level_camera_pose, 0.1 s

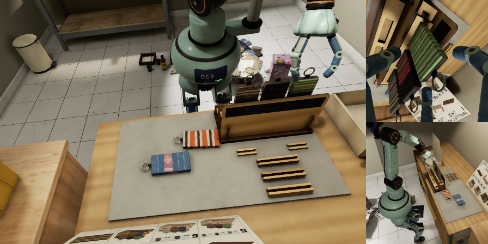R 304 391 485, -4 90 -43, 12 -42 -90, 81, tips 0 -48 146, 42 24 147, -42 24 147. Base. Camera 612, -6 76 64, 100 8 0
R576598371496590457512458410081t500500500i500500500m500500500 B500500500

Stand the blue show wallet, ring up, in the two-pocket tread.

R576596371496590457512458410081i501500500
